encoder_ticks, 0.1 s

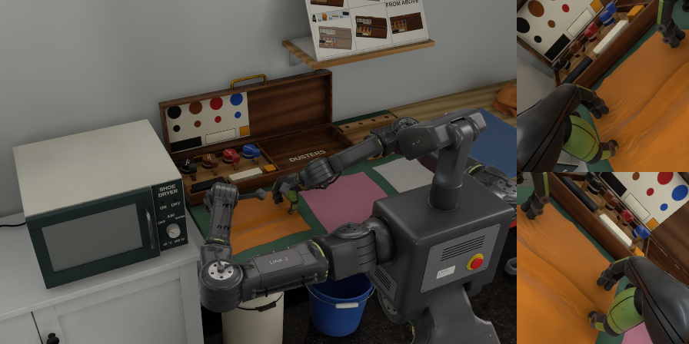R joints 99 -11 -95 88 -124 83 -88, 439 196 18, 10 2 -99, 97 20 10, 42, tips 15 20 124, 24 76 125, 7 76 125, -10 40 66, -21 39 59. L joints 68 92 -65 118 80 -51 18, 440 389 18, 10 -2 -100, -97 21 -10, 43, tips 15 -18 124, 23 -76 125, 6 -76 125, -10 -40 66, -21 -39 59. Torso joints 277. Base. Camera -753 804 1056, 76 -33 -57, -40 -92 0
3169,1921,971,3048,632,2995,1041,42,15,20,124,24,76,125,7,76,125,-10,40,66,-21,39,59,2820,3092,1310,3386,2953,1465,2254,43,15,-18,124,23,-76,125,6,-76,125,-10,-40,66,-21,-39,59,277,0,0,2048

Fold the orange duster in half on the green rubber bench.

3167,1920,969,3044,632,2993,1038,38,15,23,124,24,76,125,7,77,125,-10,40,66,-22,39,59,2820,3087,1309,3382,2954,1463,2253,41,15,-21,124,24,-76,126,6,-77,126,-10,-40,66,-21,-40,59,277,0,0,2048
